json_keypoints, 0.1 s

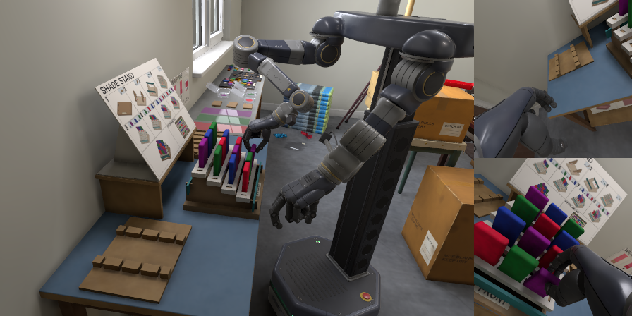R 404 -98 149, 15 -8 -99, 86 -49 17, 11, tips 15 34 123, 23 61 125, 5 60 124, -10 43 56, -22 42 51. L 503 329 182, 0 0 -100, -98 21 0, 58, tips 15 -10 124, 24 -84 126, 7 -83 126, -10 -40 66, -21 -39 60. Base. Camera 860 795 644, -35 -81 -47, -92 38 5
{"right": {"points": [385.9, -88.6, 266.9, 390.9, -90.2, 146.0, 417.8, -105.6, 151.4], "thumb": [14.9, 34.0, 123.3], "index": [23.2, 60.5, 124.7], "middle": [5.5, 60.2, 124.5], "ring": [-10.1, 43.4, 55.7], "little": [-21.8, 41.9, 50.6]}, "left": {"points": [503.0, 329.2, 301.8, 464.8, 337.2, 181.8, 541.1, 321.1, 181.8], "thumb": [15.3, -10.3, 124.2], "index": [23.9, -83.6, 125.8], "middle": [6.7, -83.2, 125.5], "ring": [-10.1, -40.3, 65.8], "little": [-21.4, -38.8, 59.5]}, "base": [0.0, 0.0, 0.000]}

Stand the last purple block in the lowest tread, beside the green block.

{"right": {"points": [385.4, -89.9, 266.2, 395.3, -94.3, 146.3, 412.4, -104.1, 149.7], "thumb": [15.4, 42.0, 120.8], "index": [22.7, 56.5, 123.7], "middle": [5.5, 56.2, 123.0], "ring": [-10.3, 43.7, 55.5], "little": [-21.2, 41.0, 51.3]}, "left": {"points": [503.1, 329.1, 301.5, 464.7, 337.2, 181.6, 541.3, 321.1, 181.5], "thumb": [15.2, -10.6, 124.2], "index": [23.9, -83.8, 125.8], "middle": [6.6, -82.8, 125.5], "ring": [-10.2, -40.4, 66.0], "little": [-20.8, -38.5, 59.7]}, "base": [0.0, 0.3, 0.000]}
